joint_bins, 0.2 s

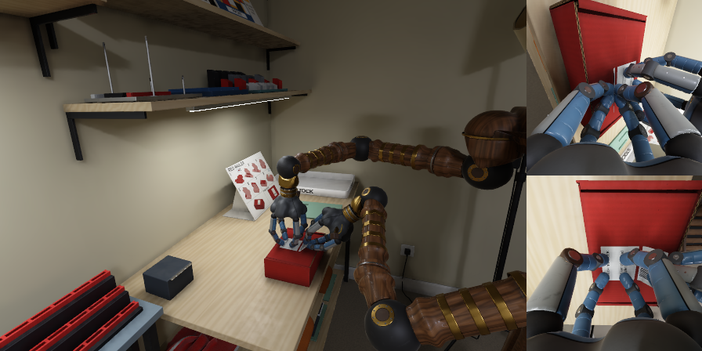R joints 51 91 -90 101 90 -90 -69, 699 -285 893, 1 -1 -100, -47 88 -1, 35, tips 0 -26 178, 27 0 179, 0 28 178, -27 0 178. L joints -2 60 -76 109 15 -101 -63, 624 -263 898, 71 -21 -67, 65 55 52, 2, tips 0 11 178, 11 0 179, 0 -11 178, -11 0 179. Torso joints 196. Base. Camera 664 695 1439, 12 -95 -29, -99 -11 -4

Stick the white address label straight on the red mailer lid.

128 128 128 128 128 128 128 49 128 127 129 128 128 128 128 128 128 127 128 128 128 128 129 128 128 128 128 0 128 134 131 135 128 132 128 118 134 119 128 133 128 128 128 128
